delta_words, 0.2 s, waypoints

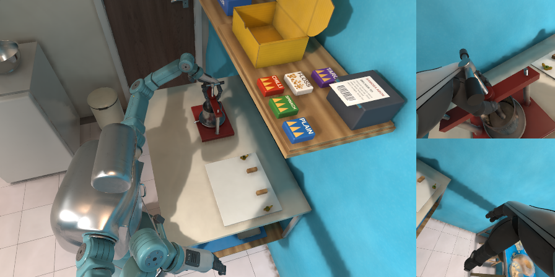R -20 799 170, 0 100 0, 100 0 -7, 96, tips 15 -12 123, 21 106 124, 4 106 125. L 27 956 985, 9 95 -31, -96 1 -26, 31, tips 15 -24 124, 24 -70 125, 6 -70 126. Base. Camera 1144, 0 80 61, 100 -1 0

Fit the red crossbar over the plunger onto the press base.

R up 1 L left 2 up 8 away 4 tipaway 0 open 8t500506500i500494500m500495500 B500500500
